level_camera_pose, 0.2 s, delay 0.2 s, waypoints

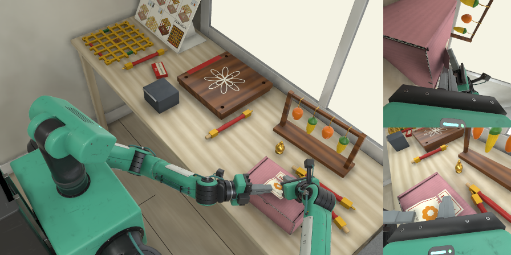R 325 1058 705, -19 63 75, 97 0 24, 0. L 252 1047 660, 98 14 14, 13 -99 11, 0. Base. Camera 1894, 0 75 67, 100 0 0
R581765426481563575597500524000 L563762415598514514513401511000 B500500500

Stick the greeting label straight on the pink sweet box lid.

R581765426481564574597500525001 L563762415598514514512401512013
